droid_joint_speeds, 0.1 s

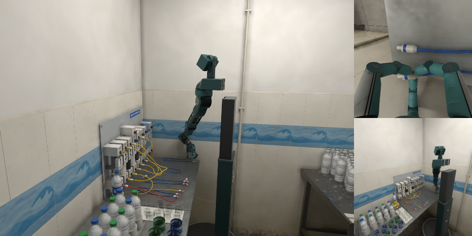R joints 53 38 21 -33 -101 -24, 230 -354 23, -24 -9 -97, 92 -34 -20, 11, tips 0 -12 135, 10 6 134, -16 9 136. Torso joints 827. Base. Camera -249 1674 849, 30 -93 -20, -95 -31 1

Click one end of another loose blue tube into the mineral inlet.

[-0.42, -0.06, 0.64, -0.68, -0.60, -1.18, 1.00, 0.000, 0.010, -0.009, -0.010, -0.010, -0.018, 0.010, -0.010, -0.018, -0.001, 0.000, 0.000, 0.00]
